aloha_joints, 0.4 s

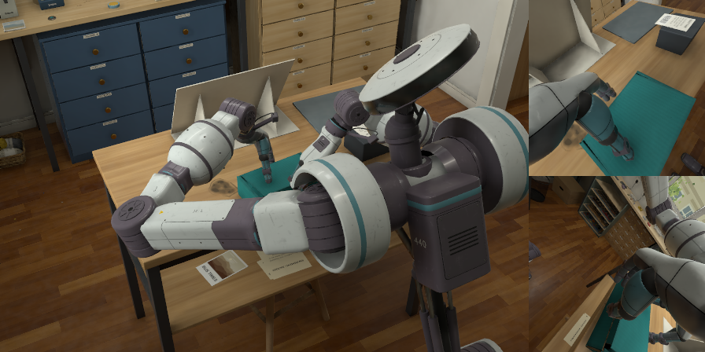R joints 69 39 -49 135 74 -80 -28, 474 6 984, 21 5 -98, -21 98 0, 53, tips 21 22 153, 30 95 155, 6 95 155. L joints 86 44 -66 110 72 -76 40, 641 61 939, -39 -10 -92, -84 45 30, 119, tips 22 14 152, 30 -130 154, 6 -130 154. Torso joints 464. Base. Camera -710 718 2101, 71 -34 -62, -45 -89 -2
[1.503, 0.762, -1.145, 1.928, 1.260, -1.333, 0.698, 1.00, 0.022, 0.014, 0.152, 0.030, -0.130, 0.154, 0.006, -0.130, 0.154, 1.199, 0.677, -0.847, 2.348, 1.298, -1.400, -0.486, 0.44, 0.021, 0.022, 0.153, 0.030, 0.095, 0.155, 0.006, 0.095, 0.155, 0.464, 0.000, 0.000, 0.000]

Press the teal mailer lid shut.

[1.450, 0.805, -1.132, 1.994, 1.166, -1.231, 0.721, 1.00, 0.021, 0.011, 0.153, 0.030, -0.130, 0.154, 0.006, -0.129, 0.155, 1.196, 0.711, -0.822, 2.362, 1.338, -1.401, -0.496, 0.44, 0.021, 0.022, 0.153, 0.030, 0.094, 0.155, 0.005, 0.094, 0.154, 0.464, 0.000, 0.000, 0.000]
